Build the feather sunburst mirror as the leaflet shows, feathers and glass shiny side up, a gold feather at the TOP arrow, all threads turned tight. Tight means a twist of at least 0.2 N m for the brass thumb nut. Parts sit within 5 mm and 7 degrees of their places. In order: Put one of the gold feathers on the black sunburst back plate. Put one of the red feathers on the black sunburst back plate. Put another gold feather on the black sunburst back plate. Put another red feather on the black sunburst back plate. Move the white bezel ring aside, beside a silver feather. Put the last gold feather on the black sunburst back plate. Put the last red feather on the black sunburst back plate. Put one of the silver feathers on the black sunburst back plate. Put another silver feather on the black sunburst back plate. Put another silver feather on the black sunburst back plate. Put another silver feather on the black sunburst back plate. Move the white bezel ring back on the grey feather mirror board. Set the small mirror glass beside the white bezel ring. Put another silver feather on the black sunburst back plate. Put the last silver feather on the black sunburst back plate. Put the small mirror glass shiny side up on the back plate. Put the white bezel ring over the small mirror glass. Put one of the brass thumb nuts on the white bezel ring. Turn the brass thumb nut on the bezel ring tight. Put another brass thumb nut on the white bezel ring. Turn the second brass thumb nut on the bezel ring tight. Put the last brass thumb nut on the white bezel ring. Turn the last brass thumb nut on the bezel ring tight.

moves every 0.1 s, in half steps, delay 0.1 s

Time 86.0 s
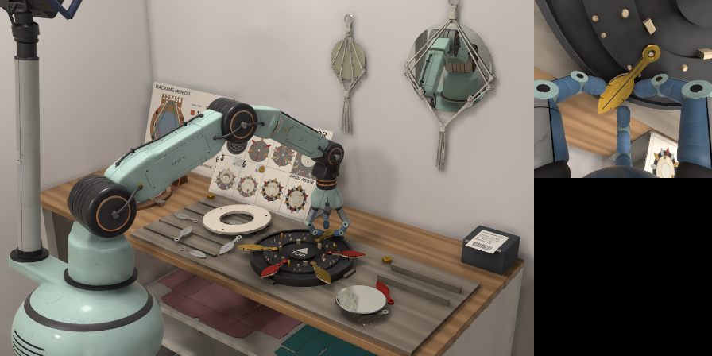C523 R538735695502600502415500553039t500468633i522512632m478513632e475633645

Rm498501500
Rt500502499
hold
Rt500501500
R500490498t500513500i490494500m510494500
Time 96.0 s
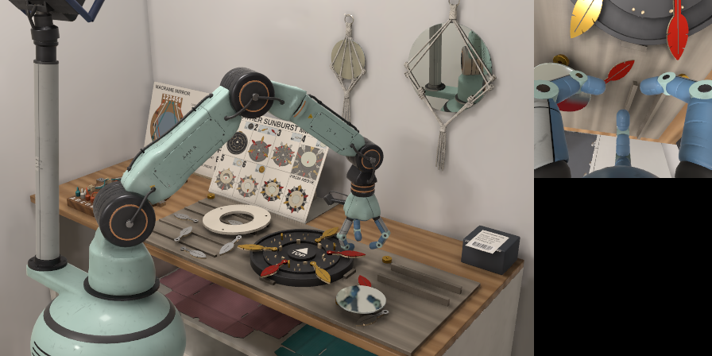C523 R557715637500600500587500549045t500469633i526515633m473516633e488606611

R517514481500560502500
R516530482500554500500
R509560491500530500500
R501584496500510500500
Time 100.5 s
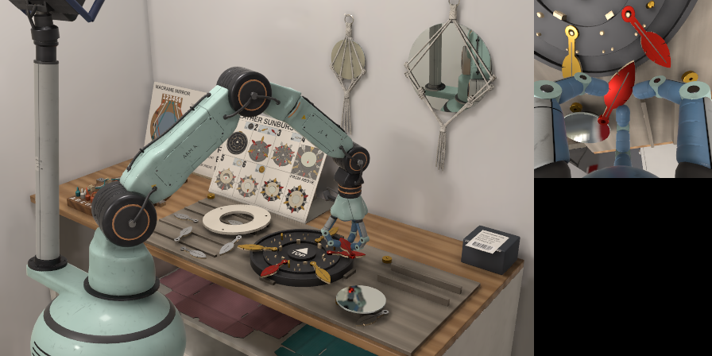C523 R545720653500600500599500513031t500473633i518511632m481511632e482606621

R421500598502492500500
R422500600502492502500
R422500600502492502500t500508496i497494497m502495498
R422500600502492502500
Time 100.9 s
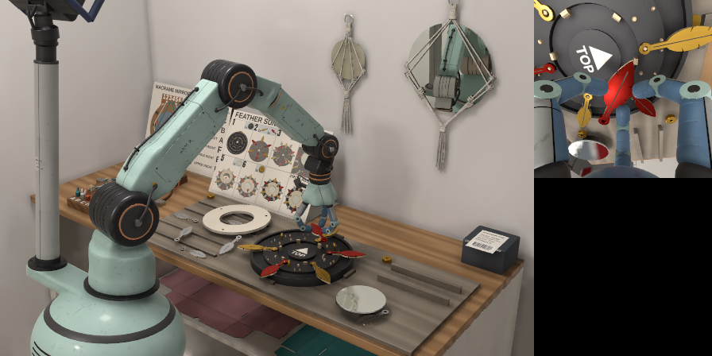C523 R527720675500600501598500519031t500473633i519510632m482511632e473605630

R423504598502492502500
R430522587502494502500
R444540571502494502500
R468550543
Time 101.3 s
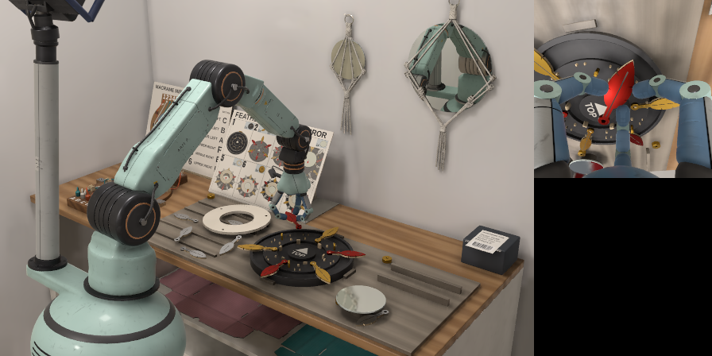C523 R510724695499600501597501524031t500473633i518510632m481511632e468610640

R488546516
R498528502
hold
hold
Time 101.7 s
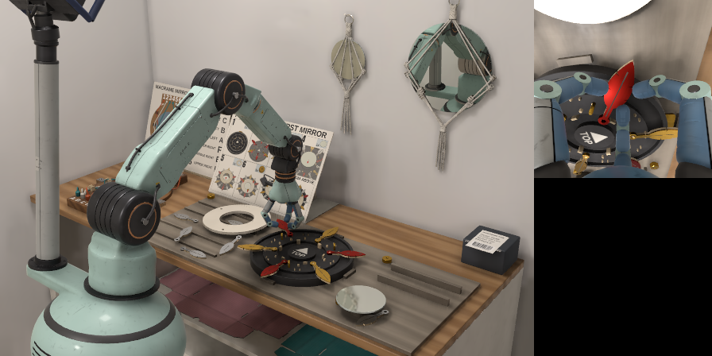C523 R508731699499600502597501525031t500473633i518510632m481511632e469614643

hold
R502508500500500498500
R502514502497502496500
R502514500
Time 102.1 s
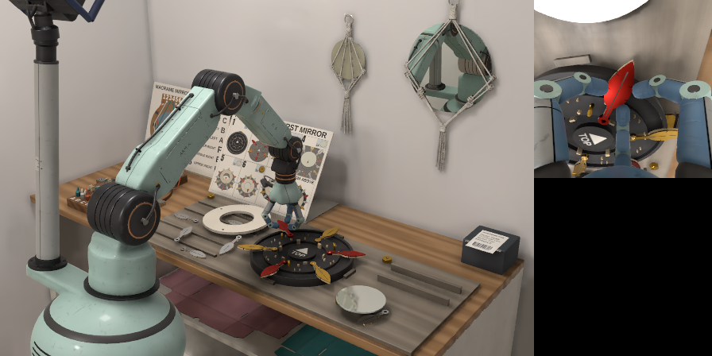C523 R508733699500600501597500525031t500473633i518510632m481511632e469615644

R502510498
R502506498
R502504498
hold
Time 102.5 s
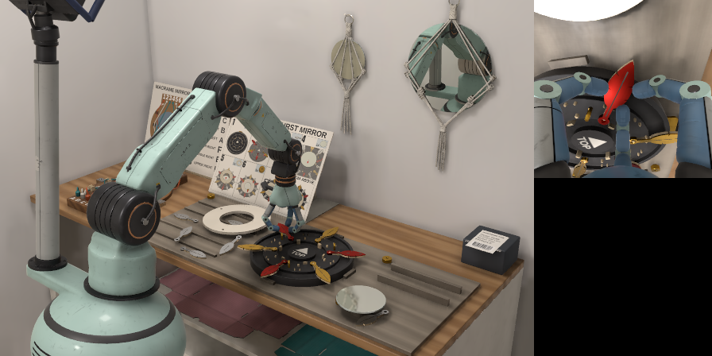C523 R508734699500600501597500525031t500473633i518510632m481511632e469616644

R500502500
hold
hold
Rt500507497i498496499m501496499
Rt500502499i499499500m500499500
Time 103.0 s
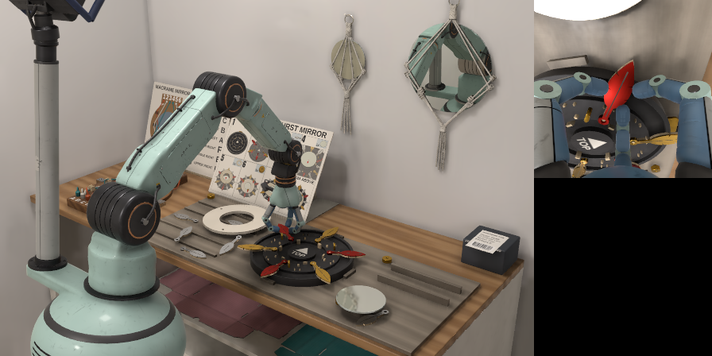C523 R508735699500600501597500525031t500473633i518510632m481511632e469616644

Rt500499500i501501500m499501500
Rt500496500i503502500m497502500
Rt500495500i505502500m496503500
Rt500498500i505503500m495503500
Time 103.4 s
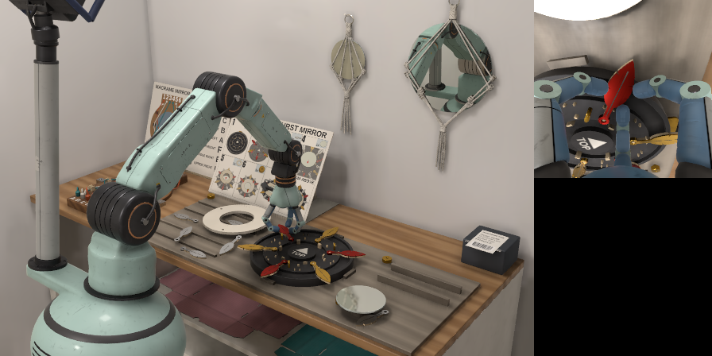C523 R508735699500600501597500525034t500471633i520511632m480512632e469616644

Ri504502500
Rt500502500
hold
hold
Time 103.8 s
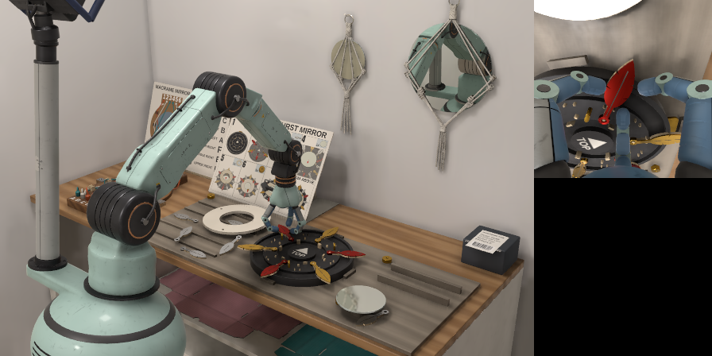C523 R508735699500600501597500525041t500470633i524514632m476514632e469616644

R500478500m499500501
R496454501
R475438510500496500500
R453436521498494500500
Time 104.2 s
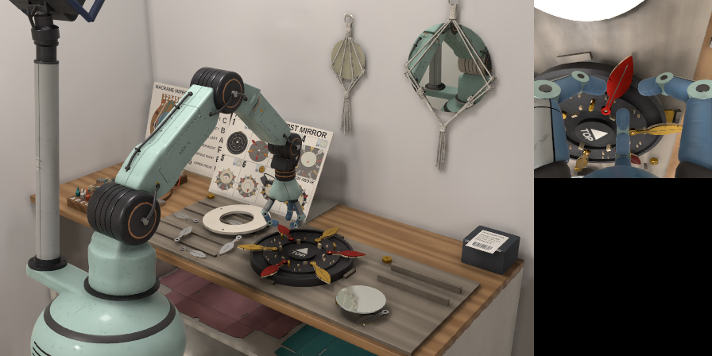C523 R506726700500600501597499526042t500471633i525514632m475514633e466611642

R426456535498484500500
R406484546500476500500i501501501
R396498551500474500500
R394500552500474500500
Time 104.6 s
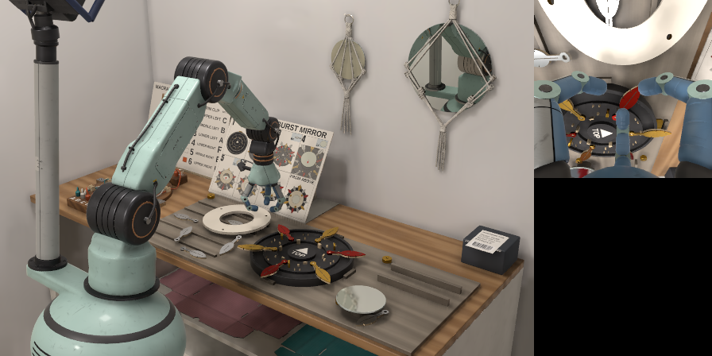C523 R487720709501600501591499540042t500471633i525514633m475514633e456606645

R394500550500476502500
R394500550500478502500
R396500551500478502500
R396500551498476500500
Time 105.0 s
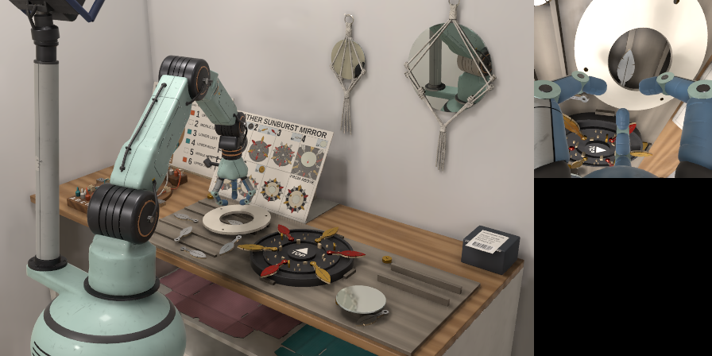C523 R463720720500600501583499556042t500471633i525515633m475514633e446607650

R394500550498476500500
R394500550500476502500
R398504549500474502500
R402512549500472502500
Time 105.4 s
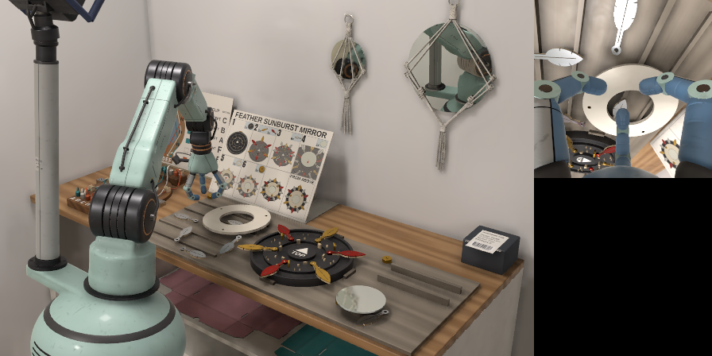C523 R440720731500600499571500571042t500471633i525515633m475514633e435612657

R423536537500480502500
R447560524
R473560512
R493546505502500500500
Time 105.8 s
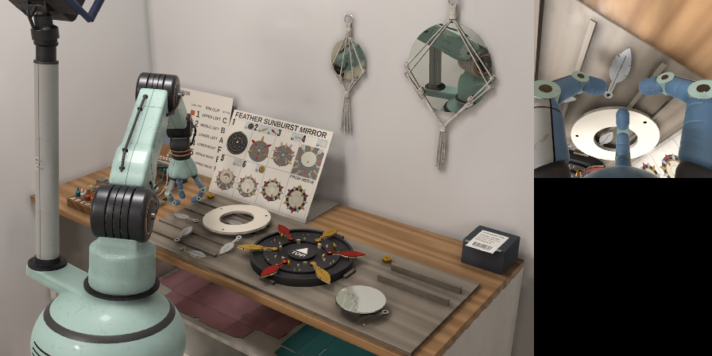C523 R427731737500600499564501577042t500471633i525515633m475514633e429622663

R500524502
hold
hold
hold
R497508496
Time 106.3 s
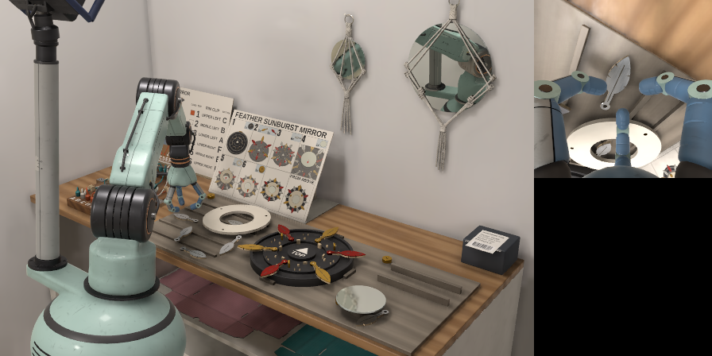C523 R427734737500600500564500577042t500471633i525515633m475514633e429623664

R495518495
R495524495
R495526497502498500500
R498524498
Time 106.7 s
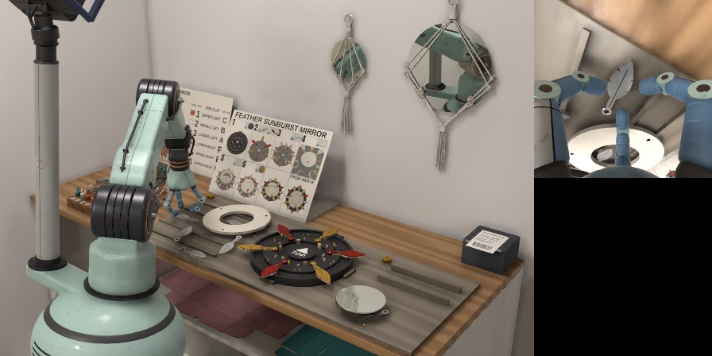C523 R426738736500600500564500577042t500471633i525515633m475514633e428625665

R500518500
R500510500
hold
R500500500
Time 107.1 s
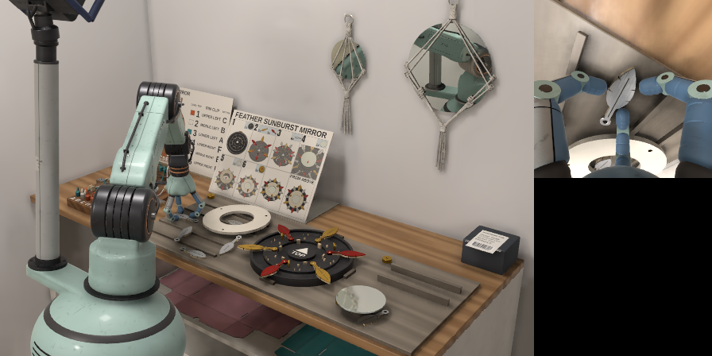C523 R426741736500600500563500577042t500471633i525515633m475514633e428626666

hold
Rt500506500i495497500m505498500
hold
Rm505497500
Rt500503500i495497500m505497500
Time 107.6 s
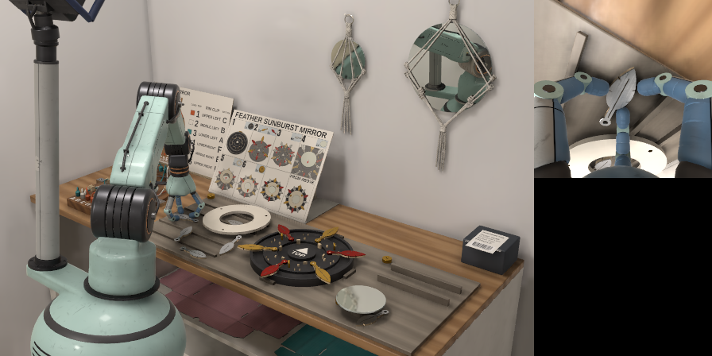C523 R426741736500600501563499577034t500476633i522513633m478513633e428627666

Rt500498499i499499499m501499499
Rt500501498i496498497m504497497
Rt500504497i493496495m507496495
Rt500506497i493496495m508495495
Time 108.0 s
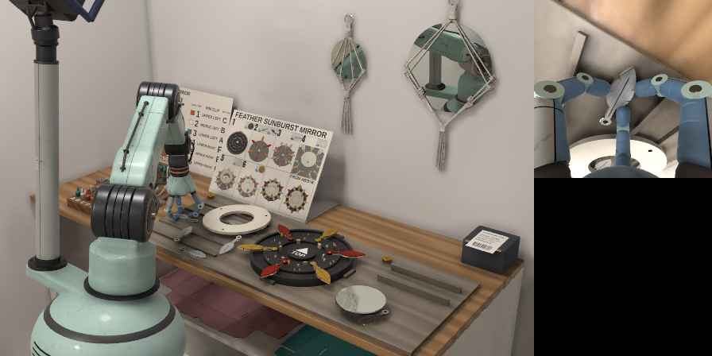C523 R426741736500600501563499577031t500475632i520512632m480512632e428627666

Rm507495496
Ri495495497
Rm505494496
hold
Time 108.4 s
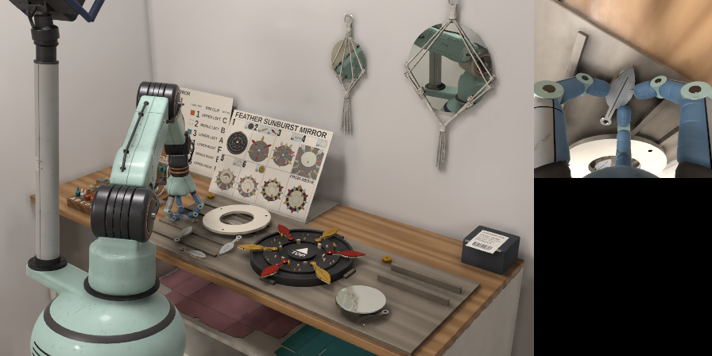C523 R426741736500600501563500577030t500475632i518512632m482512632e428626666

hold
R500500500
Ri496494497
R500498500
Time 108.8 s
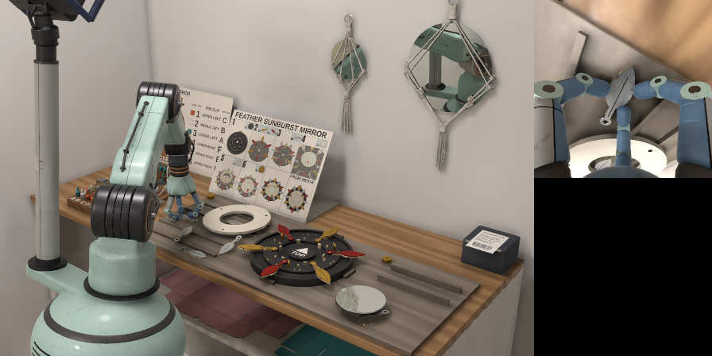C523 R426741736500600501563500577030t500475632i518512632m481512632e428626666

R500494500
R500476500m504494497
R502454498t500504498i499496499m501495499
R505428493
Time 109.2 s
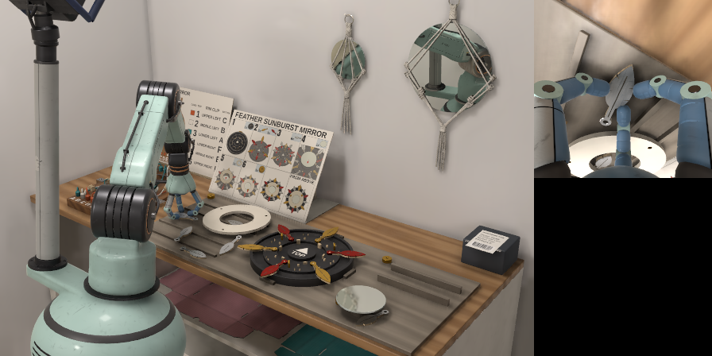C523 R426737736500600501563499577030t500474633i518511632m482511632e428623664

R514412482498498500500t500506497
R534430455498486502500i499496499m502496498
R554458427498474502500t500507496i498495498m503495497
R568480411498470500500t500508496i497495498m504494497
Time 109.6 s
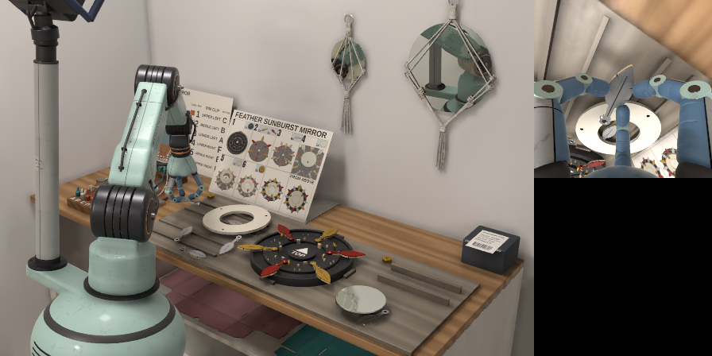C523 R432722729499600501557500582030t500474633i519511632m481511632e432608655

R571494407498468500500
R571500405498468500500t500507496
R573500405498468500500
R573500405498468502500i497494497
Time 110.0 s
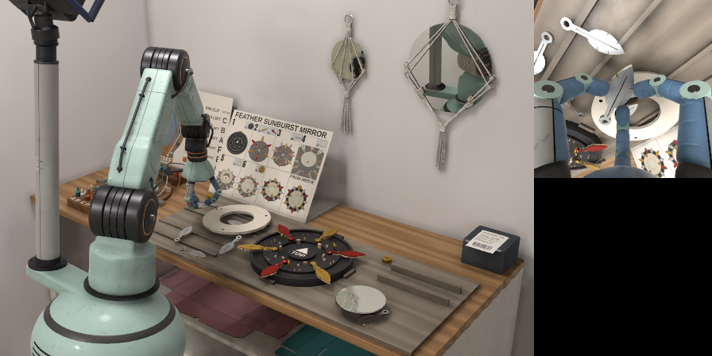C523 R447720708499600501536500593030t500474633i519510632m481511632e440597643

R571500405498468502500
R571500405498468500500
R571500405498468500500
R571500407498470500500
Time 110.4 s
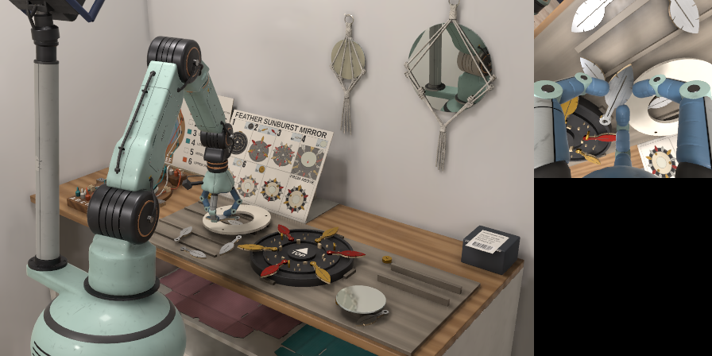C523 R463720687497600500512500599030t500474633i519510632m481511632e447591632

R573500407498468500500
R573502405498466500500
R568506409498466500500
R556524425500474500500
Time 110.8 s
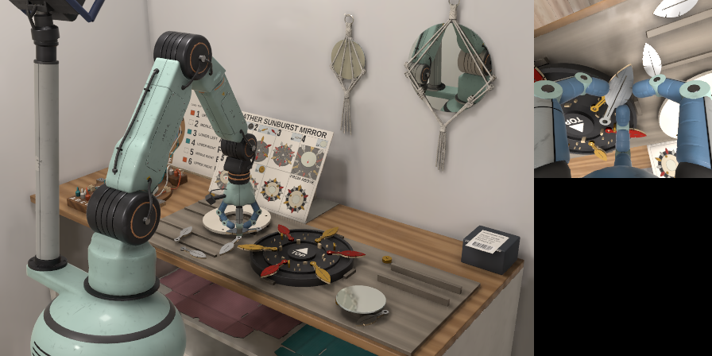C523 R479721666497600499487500599030t500474633i519510632m481511632e454587623

R542544443500484500500
R524550470498492498500i498495498m502494497
R507542491
R500526498
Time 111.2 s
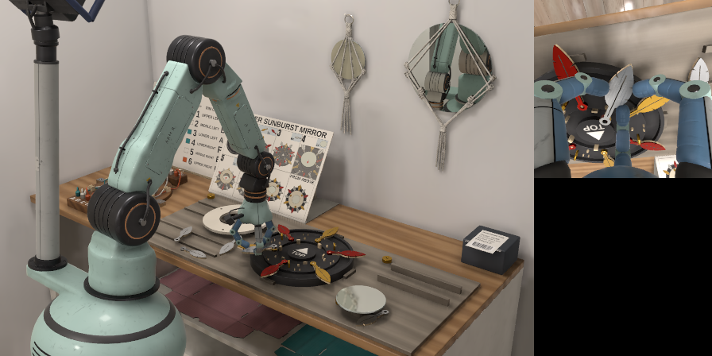C523 R487730656497600499476500597030t500474633i519510632m481510632e460592625

hold
hold
hold
R503506504500500502500
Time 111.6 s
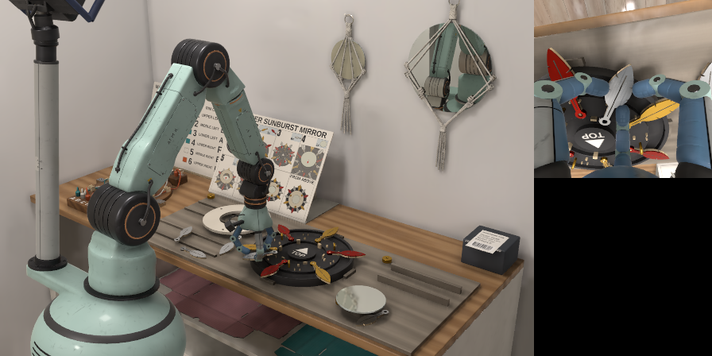C523 R487732656497600499476501597030t500474633i519510632m481510632e461592625

R505512505499500504500
R505512505
R505508503
R502506502
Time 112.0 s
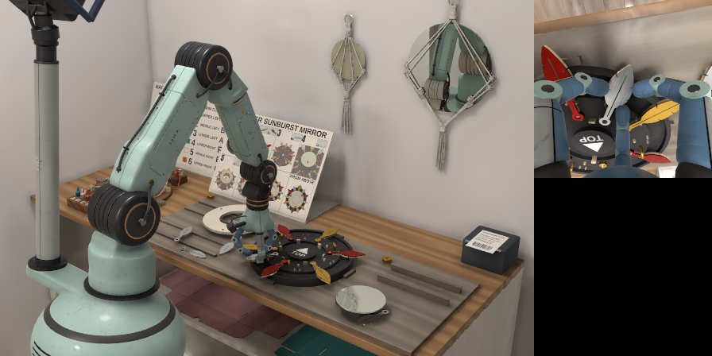C523 R488734657495600498476501597030t500474633i519510632m481510632e463595627

R502504500
hold
R500502502
hold
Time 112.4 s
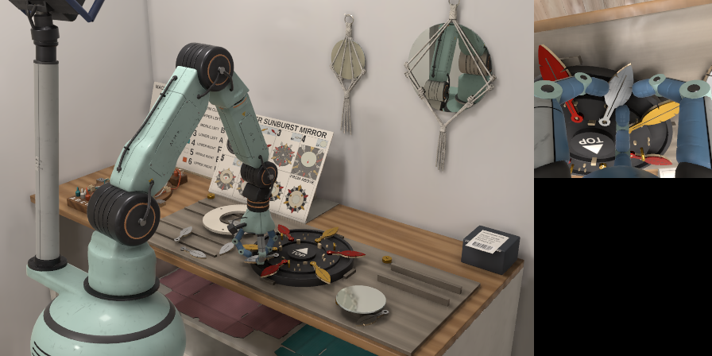C523 R488735657495600498476501597030t500473633i519509632m481510632e463595628

hold
R502500500t500506496i498497498m502496498
Rt500502499i499499500m501499500
Rt500499500i501501500m499500500
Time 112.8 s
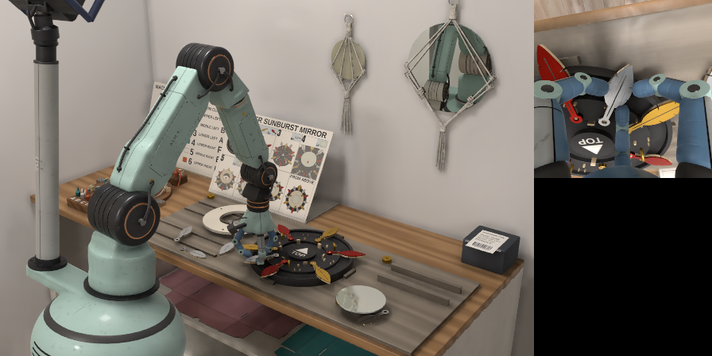C523 R488735657495600498476501597030t500473633i519509632m481510632e463595628

Rt500497500i503502500m497502500
Rt500494500i505503500m495503500
Rt500497500i505503500m495503500
Ri504503500m496503501
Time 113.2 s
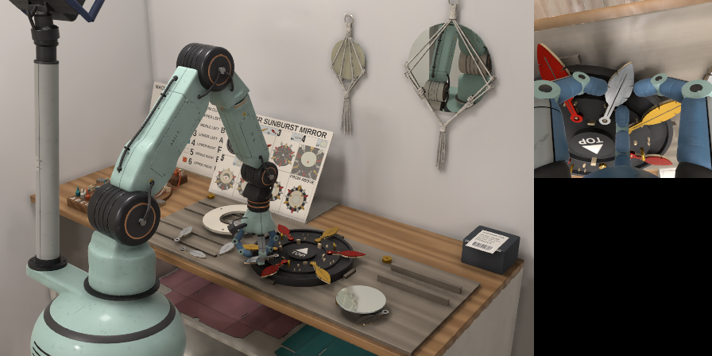C523 R488735657495600498476501597038t500469633i523512632m478512632e463595628

Rt500502500i502502500
hold
Ri500501500
hold
R500496500t500507500i495498500m505497500
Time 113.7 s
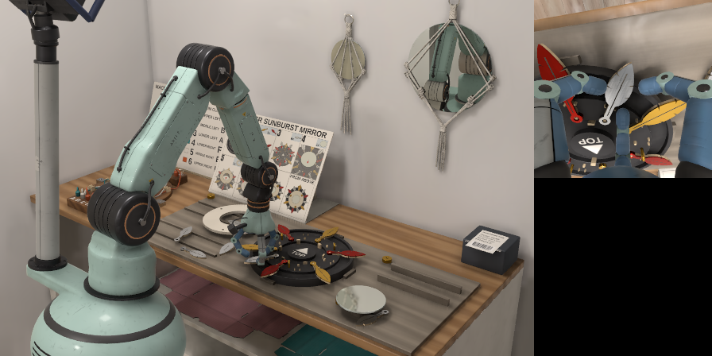C523 R488735657495600498476501597042t500471633i525514632m475514633e463595628

R500480500t500513500i490494500m510494500
R502462500502500498500i490494500m511494500
R502444500503500495500t500510500i489494500m511494500
R502434502501500494500t500507500i495498500m505497500
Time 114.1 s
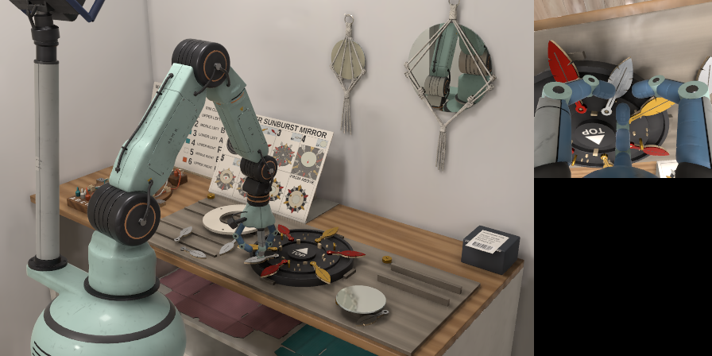C523 R489727657497600500476500597018t500483633i515509633m485508633e459590623

R502442502501500496500t500501500i495498500m505497500
R502458502502500498500t500503500i497498500
R502478500t500500498i497498498m503498498
Rt500504497i495497496m505497496
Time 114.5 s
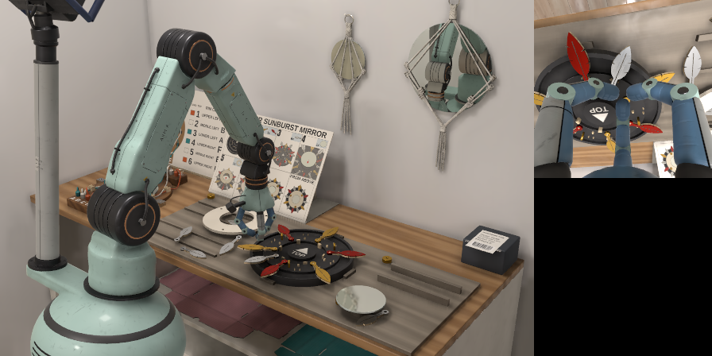C523 R489717657500600501476499597008t500487633i511506633m490506633e454585618

Rt500501500i499500500m500500499
Rm499501501
hold
Ri501500501 B500497500
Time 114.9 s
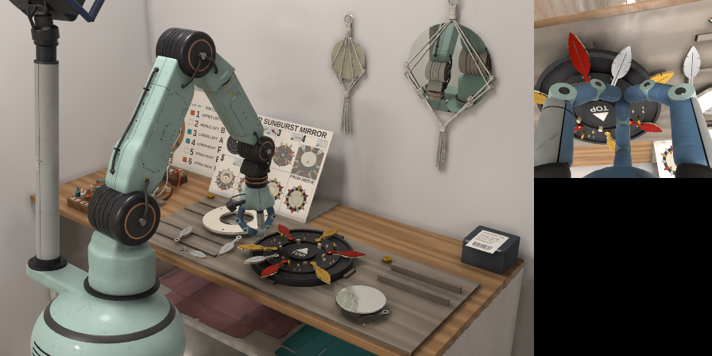C523 R489717657499600500476499597006t500488632i509506632m491505632e454585618

B500491500
R502500500 B500485500
B500479500
B501474500
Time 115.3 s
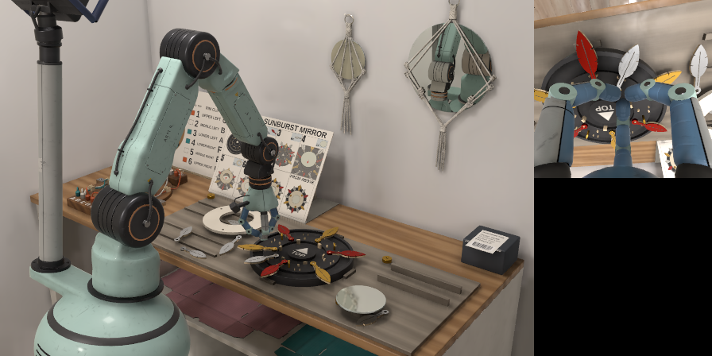C523 R494717654500600500476500597007t500488633i510506633m490506632e459585614

B501471500
B500468500
B500466500
B500466500
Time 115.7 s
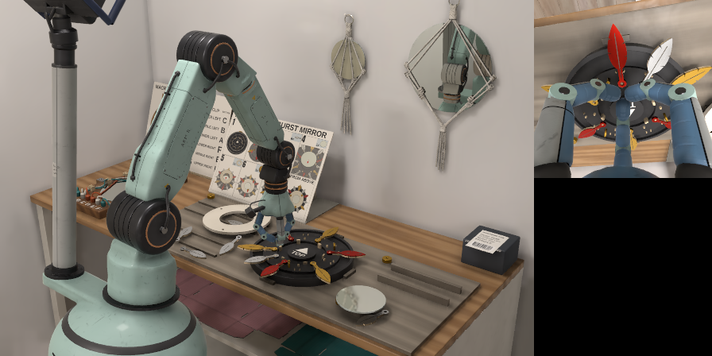C523 R505717645499600500476500597007t500488633i510506633m490506632e470585606

B501467500
B501468499
B500471499
B500475500
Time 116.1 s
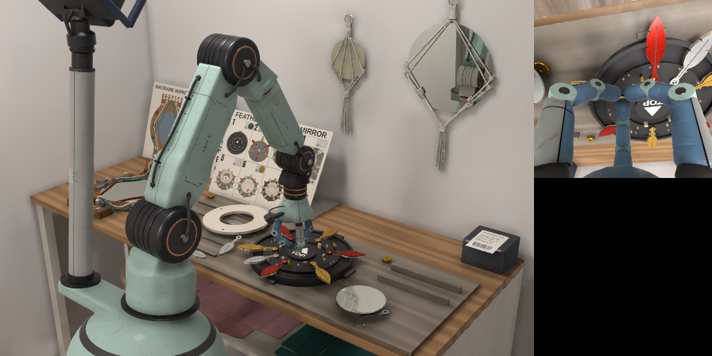C523 R517717636499600500476499597007t500488633i510506633m490506632e481585597

B500480500
B500486500
B500493500
hold
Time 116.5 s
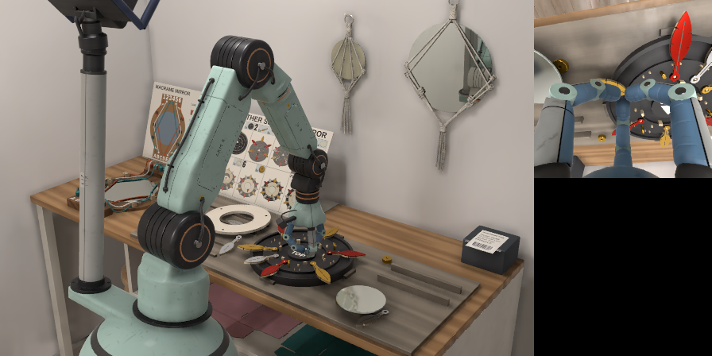C523 R522717632499600501476499597007t500488633i510506633m490506632e486585593

hold
hold
hold
hold
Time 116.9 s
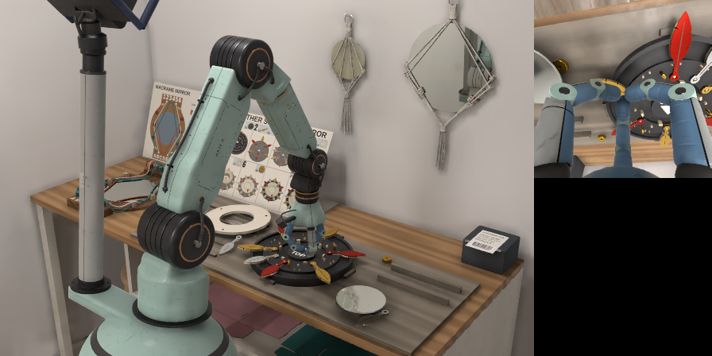C523 R521717632499600500476499597007t500488633i510506633m490506632e486585593

hold
hold
R479500511500506500500
R457502524500514500500
R435504538500522500500
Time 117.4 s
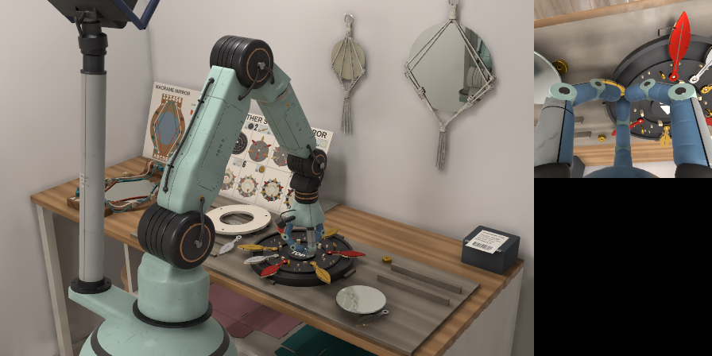C523 R518717634499600500480499598007t500488633i510506633m490506632e484585594

R416504547500528500500
R405502554500532500500
R397504559500534500500
R395504560500536500500
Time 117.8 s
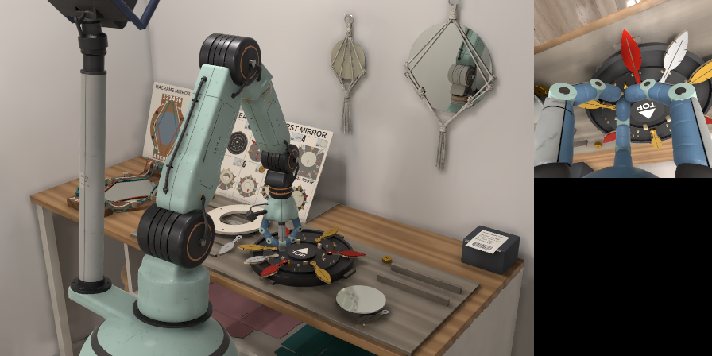C523 R499718644500600500502500600007t500488633i510506633m490506632e477585599

R395504560502536502500
R395504560502534502500
R393506560500534502500
R395506560500534502500
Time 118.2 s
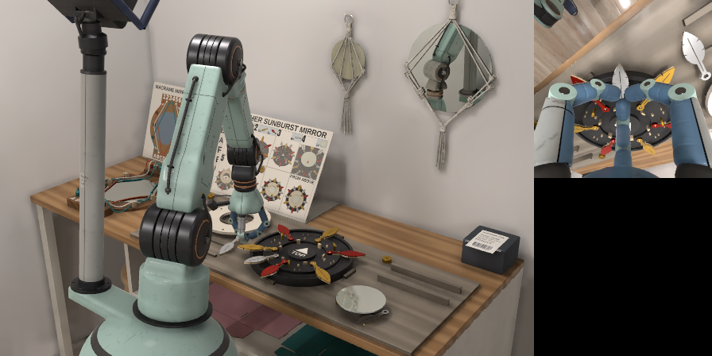C523 R476719657501600500528500596007t500488633i510506633m490506632e468587607

R395506560502536502500
R399506557502540502500
R405514554502540502500
R423538543500526502500
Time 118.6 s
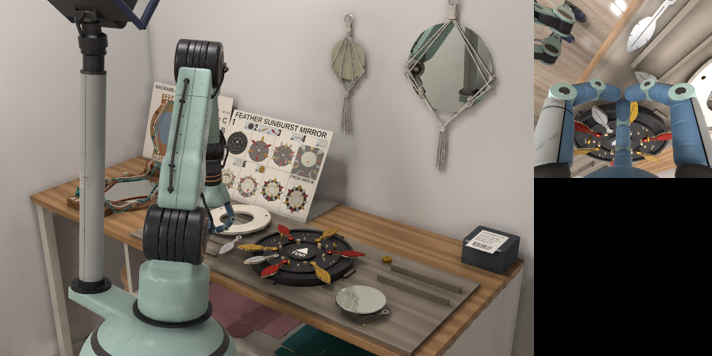C523 R453720670501600500554500584007t500488633i510506633m490506632e458592615

R446560532500512502500
R472560518
R493548505
R500526500
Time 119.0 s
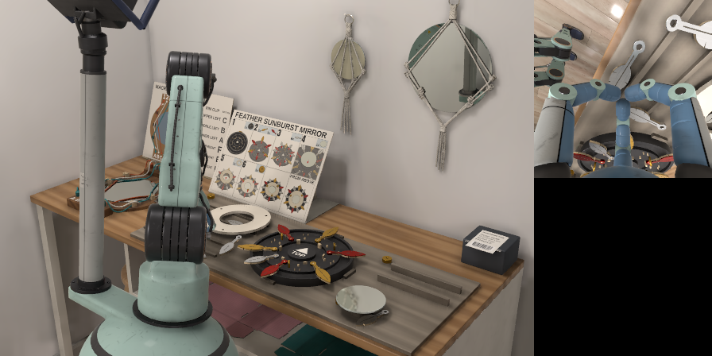C523 R443732676500600499561500579007t500488633i510506633m490506632e454601624

R500508500
hold
hold
R499508496503500495500
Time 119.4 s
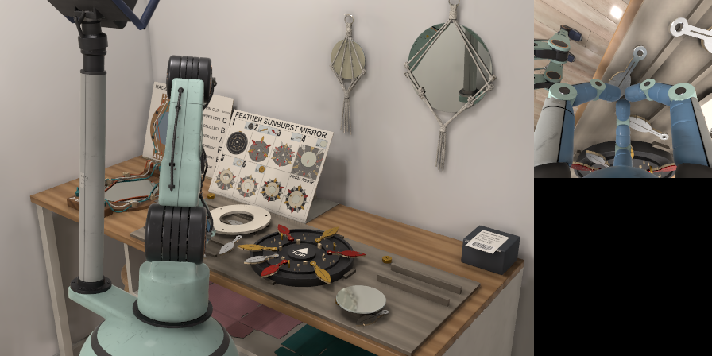C523 R443734676500600500561500579007t500488633i510506633m490506632e454601625

R497516494507500491500
R495522495509500493500
R497526496507500495500
R500524498
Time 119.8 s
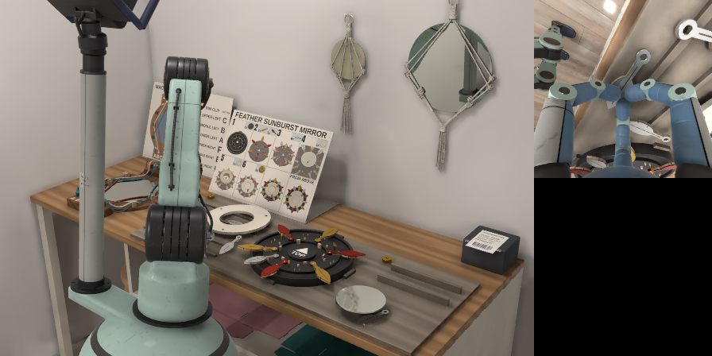C523 R443739675505600505561493579007t500488633i510506633m490506632e452603626

R502518500
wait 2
R500504502
Rt500499502
R502504500
R509502493500496498500i501501501
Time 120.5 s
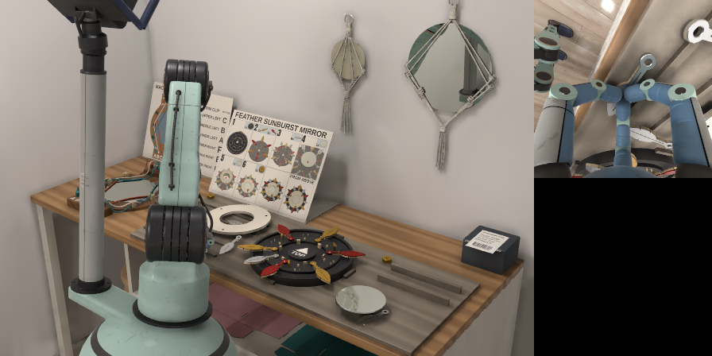C523 R443741675505600505561492579006t500489631i509505632m490506632e452604627

R520502487500492498500
R526502482500488500500t500498503
R527502478498488500500t500497503
R527502478498488498500
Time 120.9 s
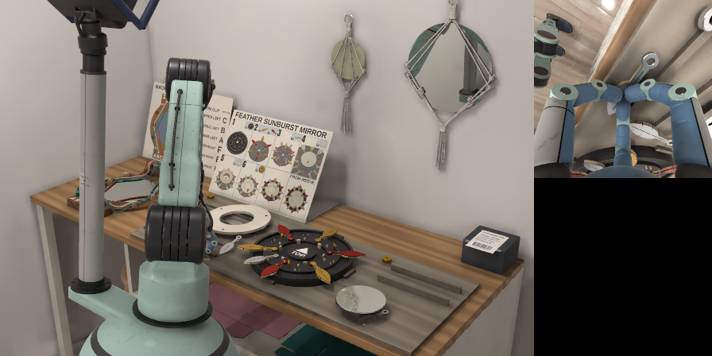C523 R447740672505600506556492583006t500490632i510506633m490506632e455602626

R527502478498486498500
R529502478498486498500
R529502478500488498500t500497502
R527502480500488500500
